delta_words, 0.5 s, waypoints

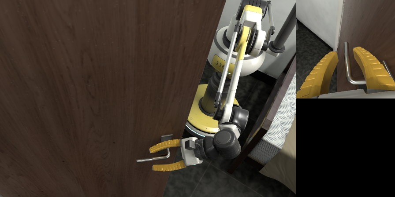R 67 889 392, -85 52 2, -19 -34 92, 40. Camera 1926, 4 80 59, 100 -5 0

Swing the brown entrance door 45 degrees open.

R right 97 up 42 near 32 tipaway 0 open 69
